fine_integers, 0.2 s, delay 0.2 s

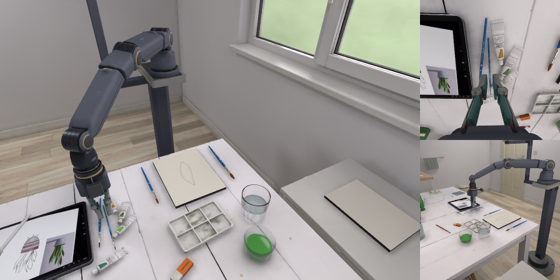R 604 -361 56, 6 0 -100, -5 100 0, 11. Camera 1123 -309 600, -72 38 -57, 46 89 1
60420,-36096,5618,-804,30776,26,1101

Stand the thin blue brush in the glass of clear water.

60741,-36292,4036,-783,30717,-38,1101
